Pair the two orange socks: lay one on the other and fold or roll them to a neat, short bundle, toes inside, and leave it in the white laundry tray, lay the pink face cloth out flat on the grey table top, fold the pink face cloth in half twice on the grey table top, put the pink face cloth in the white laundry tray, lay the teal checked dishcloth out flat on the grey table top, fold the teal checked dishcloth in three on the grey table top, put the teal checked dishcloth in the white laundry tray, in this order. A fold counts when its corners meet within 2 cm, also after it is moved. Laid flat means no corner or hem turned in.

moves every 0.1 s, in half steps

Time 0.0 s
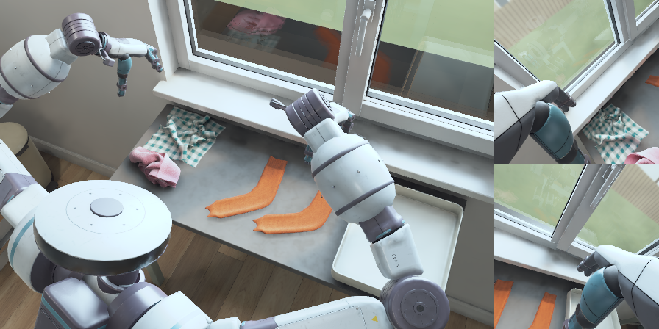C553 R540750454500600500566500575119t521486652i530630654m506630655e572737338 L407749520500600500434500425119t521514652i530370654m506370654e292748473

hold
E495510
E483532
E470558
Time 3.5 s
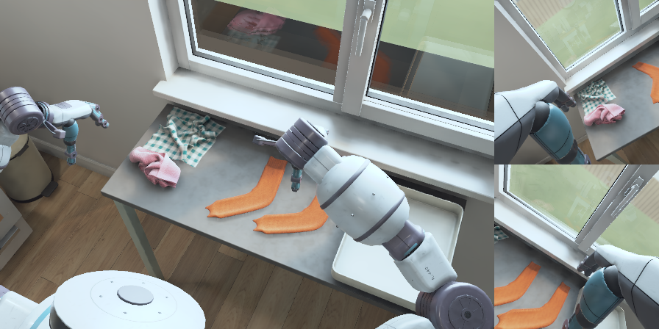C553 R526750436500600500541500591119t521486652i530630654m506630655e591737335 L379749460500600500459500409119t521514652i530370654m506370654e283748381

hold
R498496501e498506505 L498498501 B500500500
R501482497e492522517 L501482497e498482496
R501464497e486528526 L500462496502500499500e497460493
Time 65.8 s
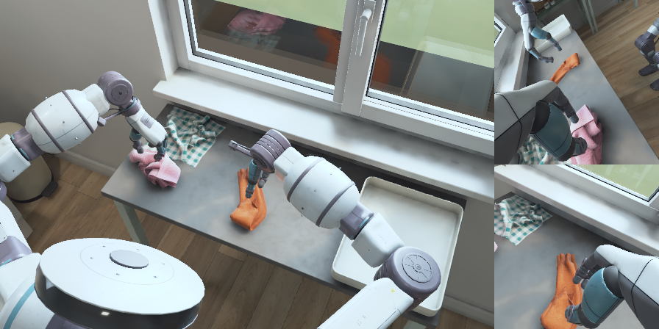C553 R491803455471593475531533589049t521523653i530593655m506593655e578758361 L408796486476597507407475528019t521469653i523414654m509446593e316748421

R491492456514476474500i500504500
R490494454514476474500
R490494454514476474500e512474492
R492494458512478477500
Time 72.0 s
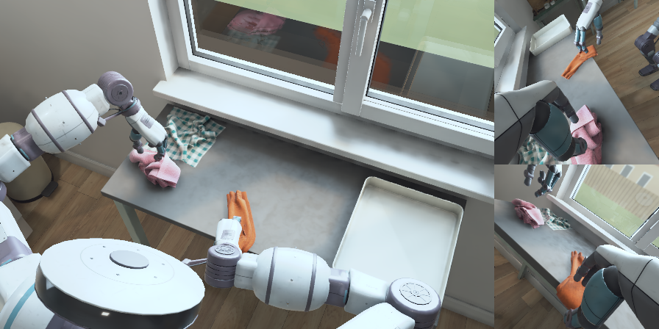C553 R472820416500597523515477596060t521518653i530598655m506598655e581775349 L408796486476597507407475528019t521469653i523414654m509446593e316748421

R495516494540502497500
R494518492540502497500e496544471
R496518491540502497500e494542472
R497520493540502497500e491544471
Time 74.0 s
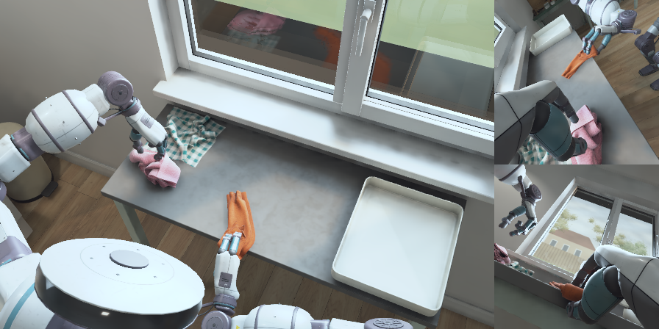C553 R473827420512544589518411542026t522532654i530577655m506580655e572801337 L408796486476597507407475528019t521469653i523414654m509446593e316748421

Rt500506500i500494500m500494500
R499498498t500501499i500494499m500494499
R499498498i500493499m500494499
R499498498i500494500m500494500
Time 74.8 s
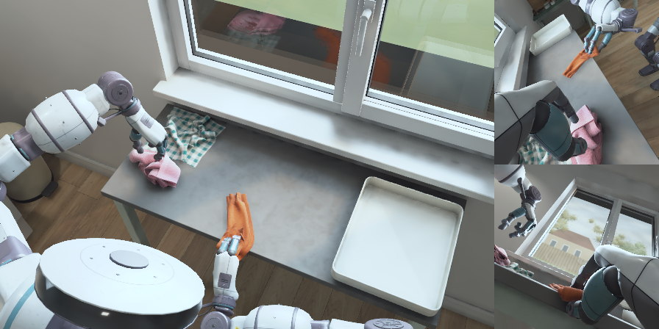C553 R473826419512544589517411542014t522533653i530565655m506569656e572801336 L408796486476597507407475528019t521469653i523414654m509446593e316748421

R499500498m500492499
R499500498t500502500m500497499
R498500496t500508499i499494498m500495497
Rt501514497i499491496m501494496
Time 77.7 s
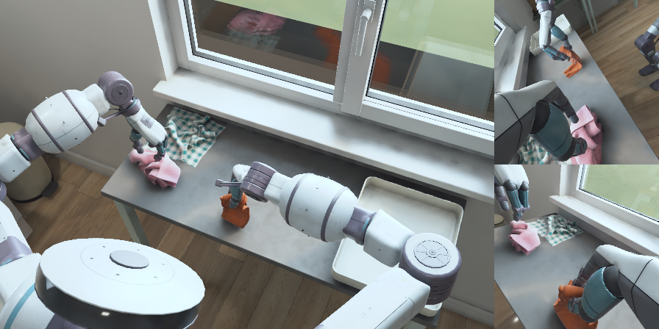C553 R476808449470594486501515599003t522539653i530562654m506562654e584739358 L408796486476597507407475528019t521469653i523414654m509446593e316748421

R502528539461492502500e460488551
R501532537461492502500
R503536536462494500500
R501536530467496500500
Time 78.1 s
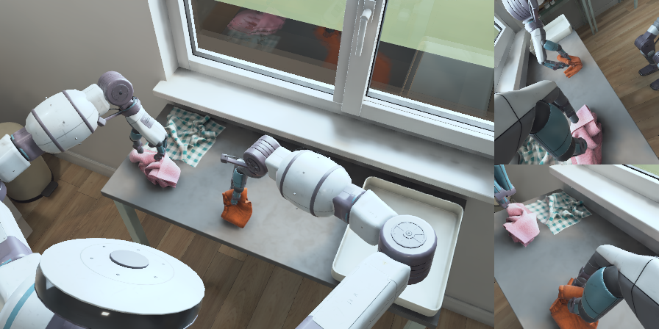C553 R476815455471587460496541591003t522539653i530562654m506562654e575738369 L408796486476597507407475528019t521469653i523414654m509446593e316748421

R499524518478498499500
hold
hold
hold
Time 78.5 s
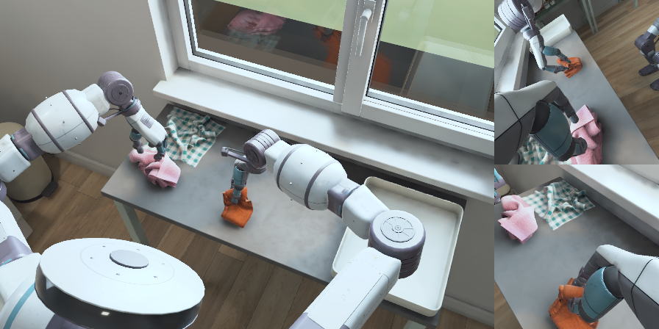C553 R476817456471584454496547588003t522539653i530562654m506562654e570740373 L408796486476597507407475528019t521469653i523414654m509446593e316748421

hold
hold
R501500502
R501498502t501508498i500498499m500503500
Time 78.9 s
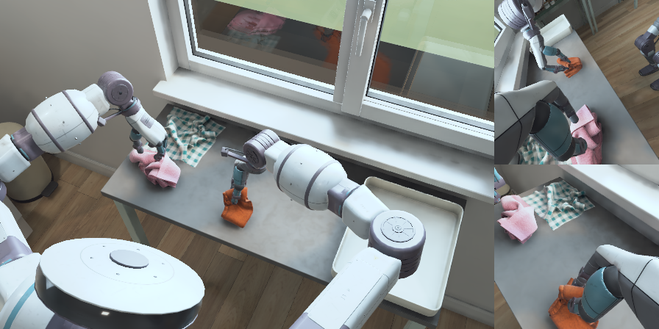C553 R476817457471584454496547588003t522539653i530562654m506562654e571740373 L408796486476597507407475528019t521469653i523414654m509446593e316748421

R501496502t500499500i500511501m500514501
R499494503t500493500i500520501m500516500
Rt500492501i500521500m500515500
R499496503m500511500
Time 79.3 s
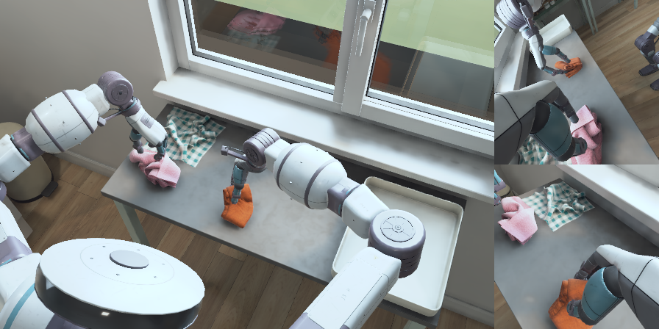C553 R476816457471584454496547588027t522533653i530582655m506580654e570740373 L408796486476597507407475528019t521469653i523414654m509446593e316748421

R501496502i500506499
Ri500501500
R501496502
R500496504
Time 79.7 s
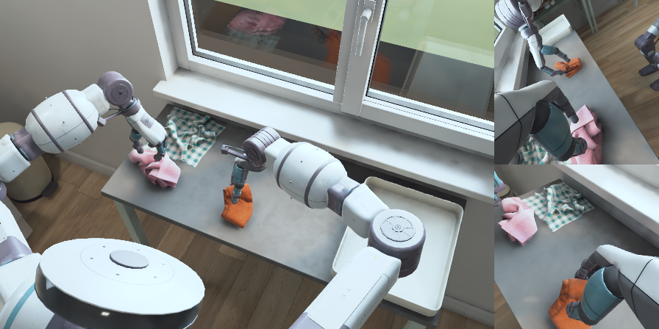C553 R476815457471584454496547588033t522531654i530585655m506585654e570740373 L408796486476597507407475528019t521469653i523414654m509446593e316748421

R500488513
R500482524
R500472533e483482516
R501464535502500499500t500499500i500501500m500501501
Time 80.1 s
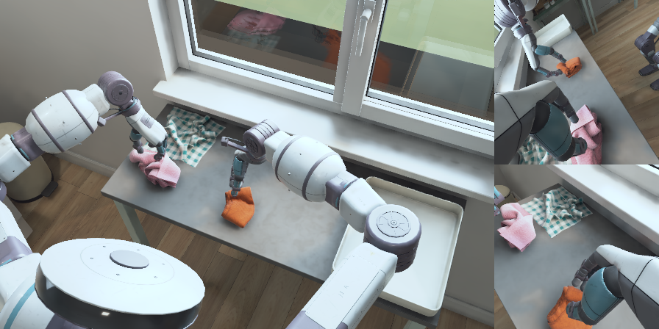C553 R476811463471584454496547588033t522531654i530585655m506585654e568738375 L408796486476597507407475528019t521469653i523414654m509446593e316748421

R507450525506502495500t500496500i500504500m500505501
R515440509511502491500t500492500i500508500m500508500
R528448474519504483500t500490500i500510500m500510500
R536466444524504476500t500489500i500511500m500511500e548436452
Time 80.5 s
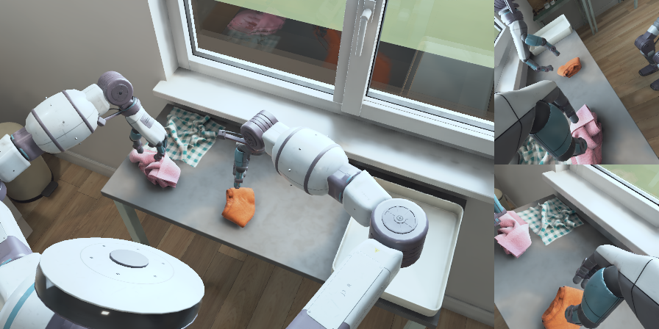C553 R480801462478590463502538592051t522523654i530594655m506594655e570730374 L408796486476597507407475528019t521469653i523414654m509446593e316748421

R541482426529504472500t500490500i500509500m500509500
R539486427527504472500
R536492433523504474500
R529492447519504478500
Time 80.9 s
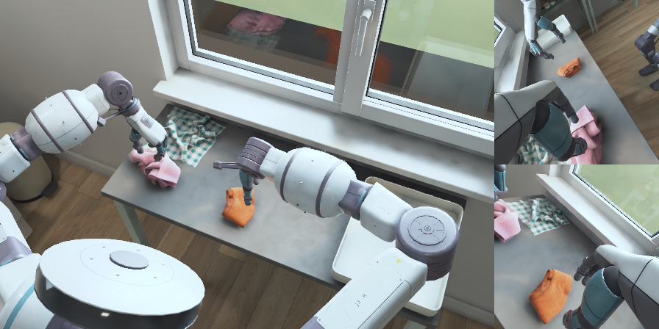C553 R489798449495598482510519598066t521515654i530601655m506601655e580720363 L408796486476597507407475528019t521469653i523414654m509446593e316748421

R516496468509502487500
R506498489
hold
R499502503500500500500
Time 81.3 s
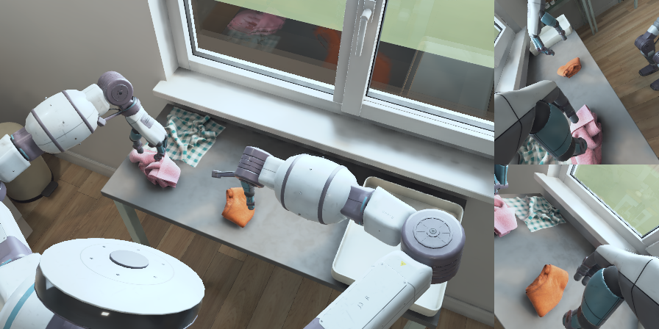C553 R491798446498599485511516598066t521515654i530601655m506601655e581719360 L408796486476597507407475528019t521469653i523414654m509446593e316748421

R500500500
hold
hold
hold
R483510497e492498510
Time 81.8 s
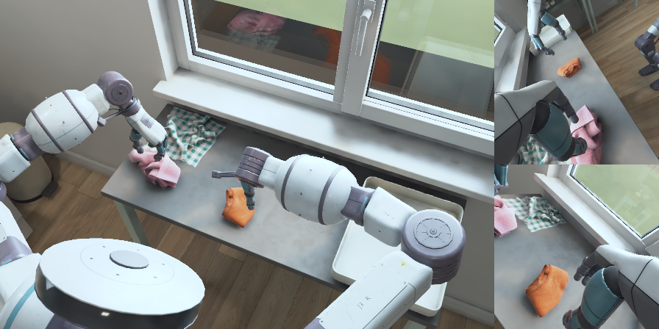C553 R491798446498599485511515598066t521515654i530601655m506601655e582719360 L408796486476597507407475528019t521469653i523414654m509446593e316748421

R464522494500502500500e480504524
R445534490497504499500e469510538
R438540489497506499500e462522546
R448544491500506500500e465524540
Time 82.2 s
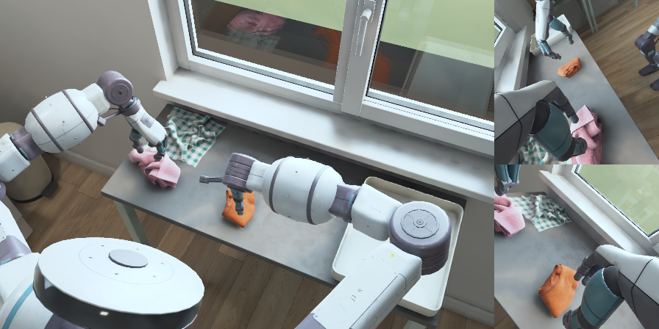C553 R481803445498599484514516598066t521515654i530601655m506601655e576720367 L408795486476597507407475528019t521469653i523414654m509446593e316748421

R464544492500504500500
R481536498
R491544495
R497542499
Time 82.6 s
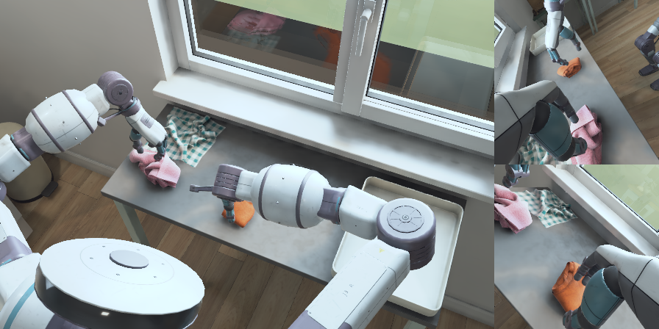C553 R476812443498599484516516597066t522515654i530601655m506601655e573726371 L408796486476597507407475528019t521469653i523414654m509446593e316748421

R500538500e499520503
R501524502e495506504
Re500504500
hold
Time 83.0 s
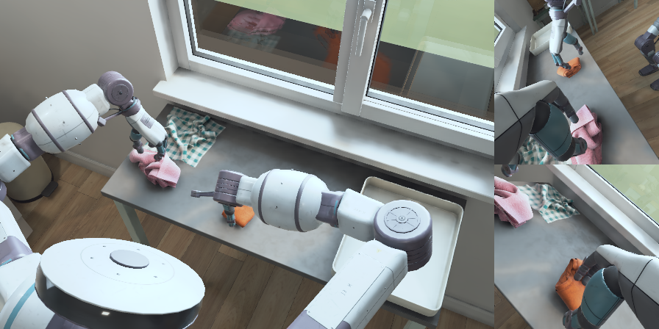C553 R476818444498599484515516598066t522515654i530601655m506601655e572729372 L408796486476597507407475528019t521469653i523414654m509446593e316748421

hold
hold
R500502500
R499504498
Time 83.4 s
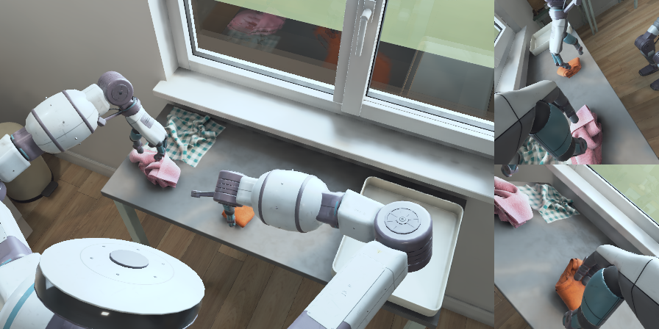C553 R476818444498599484515516598066t522515654i530601655m506601655e572729372 L408796486476597507407475528019t521469653i523414654m509446593e316748421

R499508498
R499510498
R500510500
R500508500
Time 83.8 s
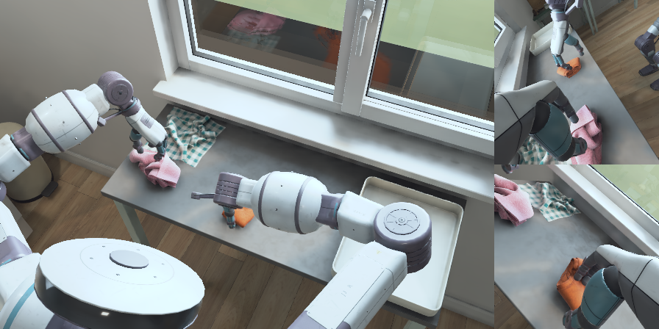C553 R476819443498599484515516598066t522515654i530601655m506601655e572730372 L408796486476597507407475528019t521469653i523414654m509446593e316748421

R500506500
hold
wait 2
R502502499
R501506497i500500499m499500500
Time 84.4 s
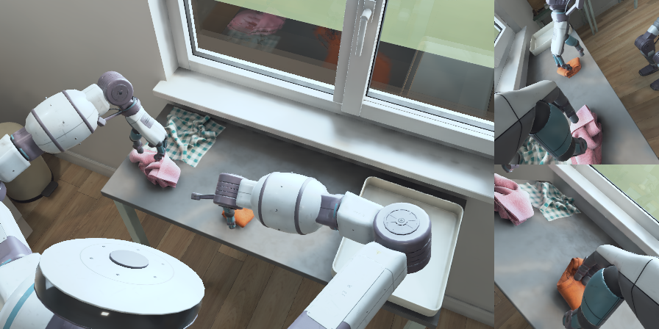C553 R476820443498599484515516598066t522515654i530601655m506601655e572731372 L408796486476597507407475528019t521469653i523414654m509446593e316748421

hold
R500506500
R500504500
hold
Rm500501500
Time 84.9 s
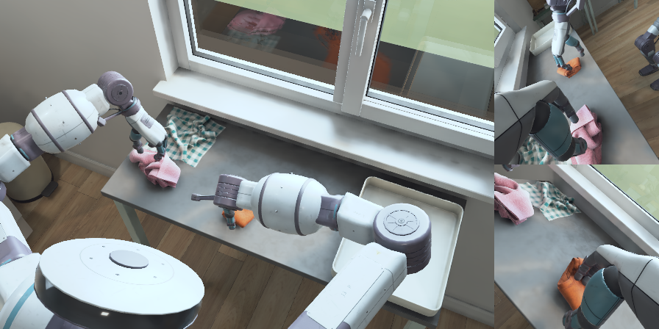C553 R476820443498599485515515598066t522514654i530601654m505601654e572731372 L408796486476597507407475528019t521469653i523414654m509446593e316748421

hold
Ri501500501
R500504500
R500506500
R500508500m501501500
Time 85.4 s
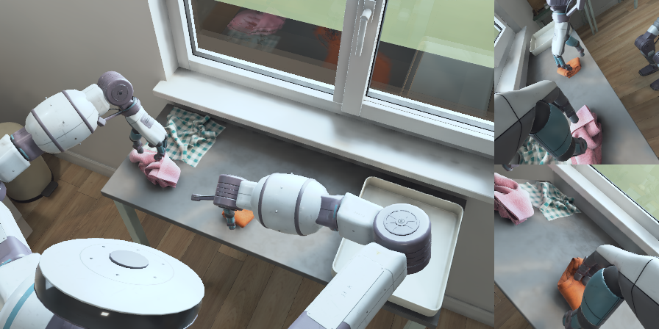C553 R476821443498599485516515598066t522514654i530601655m506601654e572731372 L408796486476597507407475528019t521469653i523414654m509446593e316748421

hold
Rm500501501
Ri500501500m500501501
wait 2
R500508491
R498508477i500501500
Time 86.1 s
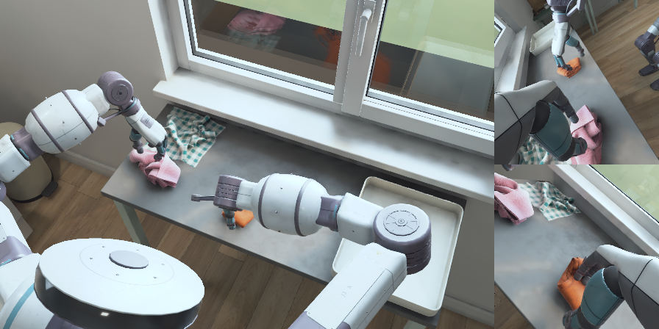C553 R476821443498599485516515598067t522514654i530602655m506601654e572732372 L408796486476597507407475528019t521469653i523414654m509446593e316748421

R497508460
R496506443m499500501
R496506434i499498500
R495506430
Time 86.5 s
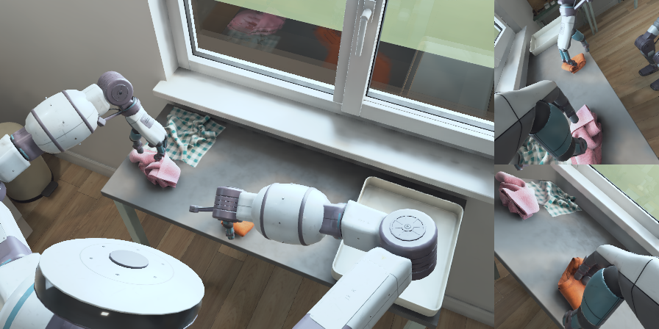C553 R475821433498599486516514598068t522514654i530603655m506602655e575733368 L408796486476597507407475528019t521469653i523414654m509446593e316748421

R495504432
R495504432i500498500m500499500
R495504436
R495502445i501498500
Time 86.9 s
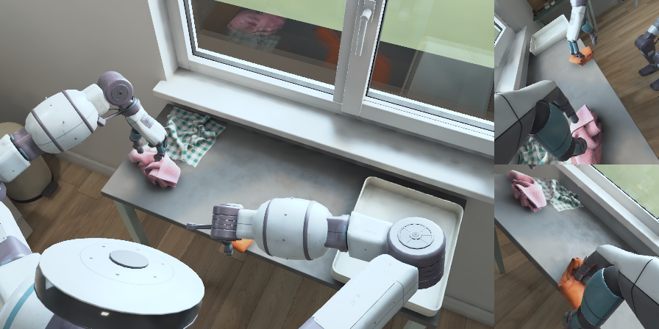C553 R474820420498599486516514598067t522514654i529601655m505602655e579735365 L408796486476597507407475528019t521469653i523414654m509446593e316748421

R496502462
R498504481m501500499
R499504494
hold
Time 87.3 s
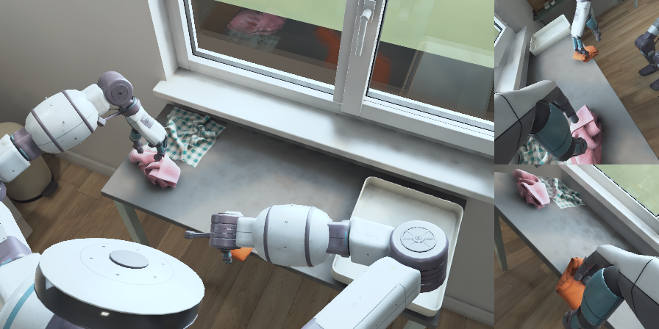C553 R474820415498599485516515598066t522514654i530600655m506601654e580735364 L408796486476597507407475528019t521469653i523414654m509446593e316748421

hold
R499508494514502498500t500497499i500504500m500504500e500508500
R499512489529502496500t500497500i500505500e501522497
R498514486538502496500i500505500m499505501e502536495
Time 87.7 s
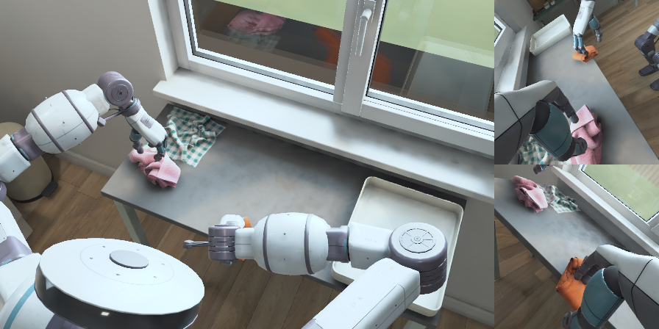C553 R474821414499600498517502599071t521512653i530603655m506604654e580737363 L408796486476597507407475528019t521469653i523414654m509446593e316748421

R497516488540504495500e499548498
R497518488540504497500t500497500i500506500m500506501e493554499
R496520491540502497500t500496500i500506500m500506500e489556501
R497520493540502495500i500506500e486556504
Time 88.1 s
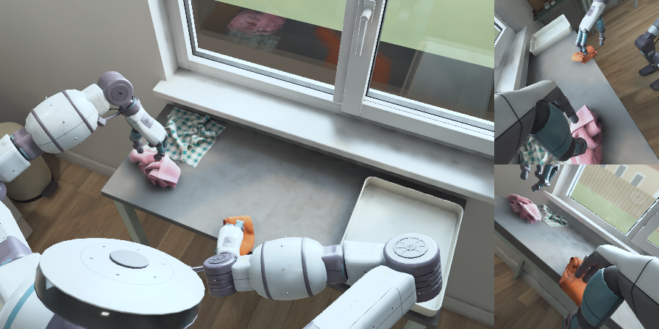C553 R473824413502597526519474595081t521509653i530610655m506610655e579747363 L408796486476597507407475528019t521469653i523414654m509446593e316748421

R497522493541504494500e482562508
R498522495541504494500i500499500e479562507
R497522497542502496500i500497500m500499500e479566503
R496522502542502496500e484584485
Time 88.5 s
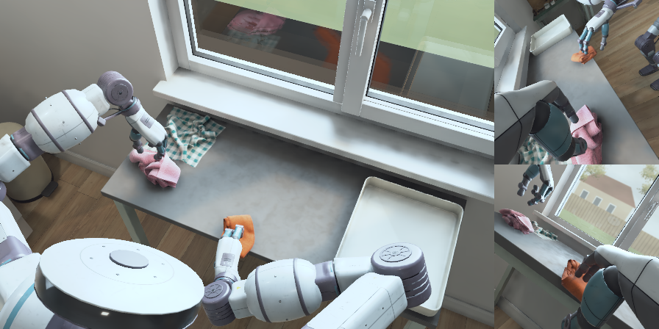C553 R473828414505585552519448583082t521507653i530610655m506611654e576759364 L408796486476597507407475528019t521469653i523414654m509446593e316748421

R496522502540502497500t500501500e490608463
R499520503540504495500t500504500i500496500m500496500e494614448
R500520504541504494500i500495500m500495500e492612440
R499518507542502496500t500504500i500495500m500495500e491602436
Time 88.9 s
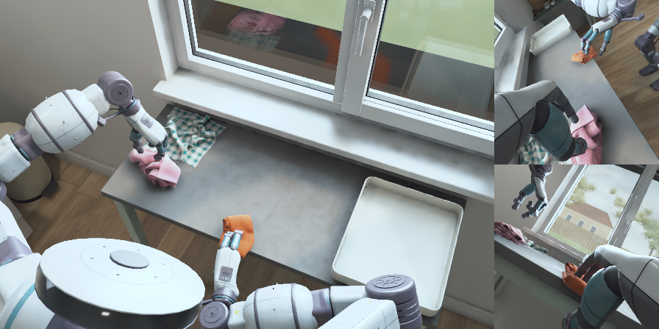C553 R473831416509568573519427565075t521511653i530606655m506607654e574780355 L408795486476597507407475528019t521469653i523414654m509446593e316748421

R499520507542502496500t500504500i500495500m500495500e489596432
R499518507542502496500i500495500m500495500e485592434
R499516507540502495500t500504500i500495500m500495500e483582438
R500510504527500497500t500504500i500495500m500495500e488558450
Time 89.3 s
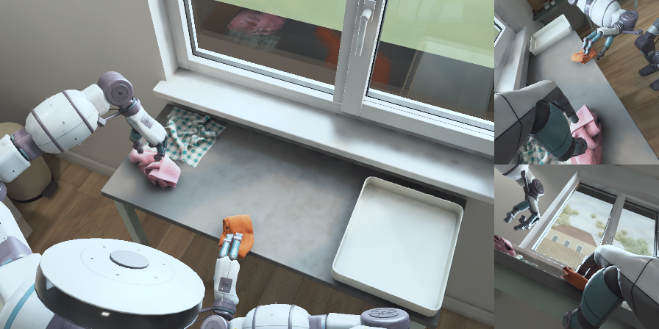C553 R473833418513546588518412543067t522515653i530602655m506603655e571798342 L408796486476597507407475528019t521469653i523414654m509446593e316748421

R499502503i500495500m500495500e496530467
R500496500t500503500i500495500m500495500e501512482
Rt500503500i500495500m500495500
R498496501t500504500i500495500m500495500
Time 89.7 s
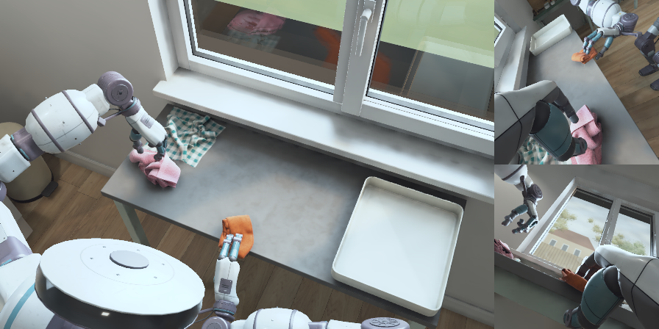C553 R473832418512543589518411541059t522518653i530597655m506599655e571802338 L408796486476597507407475528019t521469653i523414654m509446593e316748421

R498496501t500504500i500495500m500494500
R500496500t500504500i500495500m500494500
R500496500t500504500i500495500m500494500
R500496500t500504500i500494500m500494500
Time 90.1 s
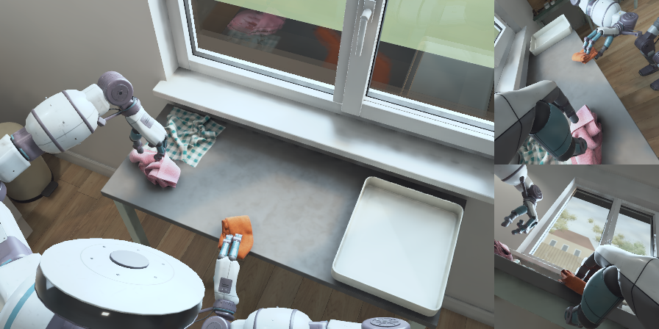C553 R473831418512543589518411541050t522523653i530593655m506594655e571801338 L408796486476597507407475528019t521469653i523414654m509446593e316748421

R500496500t500504500i500494500m500493499
R500496500t500504500i500494500m500493499
R500496500t500504500i500493500m500493499
R500496500t499504500i500493500m500494500
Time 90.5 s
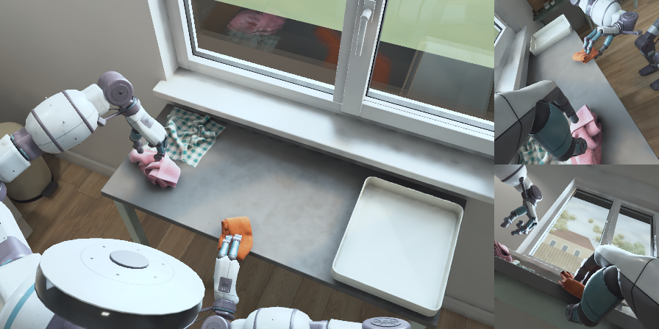C553 R473830418512543589518411541040t522528653i530587655m506589655e572801338 L408796486476597507407475528019t521469653i523414654m509446593e316748421

R500496500t499504500i500492500m500494500
R498496501t500505500i500492499m500494499
R500496500t500505500i500491499m500493499
R500496500t500505500i500491499m500493499
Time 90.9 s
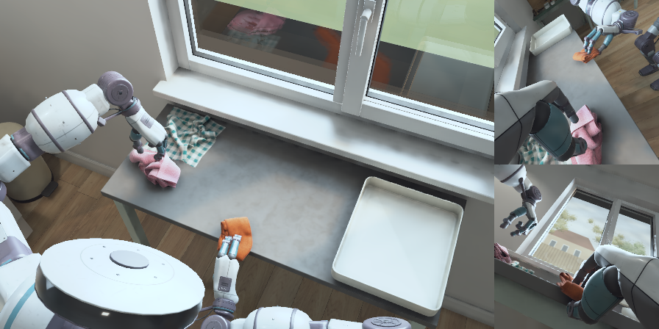C553 R473828418512543589518410541029t521533654i530581655m506584655e572801338 L408796486476597507407475528019t521469653i523414654m509446593e316748421

R500498500t500505499i500495499m500494499
R500498500t500505500i500498499m500494499
R500498500t500504500m500494499
R500496500t500504500m500494499
